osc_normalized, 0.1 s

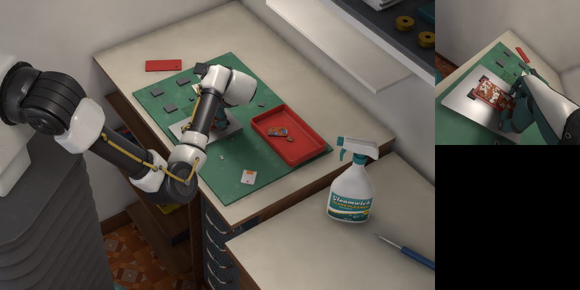R 461 -331 916, 0 0 -100, 60 80 0, 23, tips 16 20 107, 17 73 107, 6 43 74, -10 40 66, -21 39 59. Base. Camera -716 -800 2172, 64 25 -73, 35 -94 -1

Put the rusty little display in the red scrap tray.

[0.000, 0.000, 0.000, 0.000, 0.000, 0.000, 0.52, 0.000, 0.000, 0.000, 0.000, 0.000, 0.000, 0.000, 0.000, 0.000, 0.000, 0.000, 0.000, 0.000, 0.000, 0.000, 0.000, 0.000, 0.000]
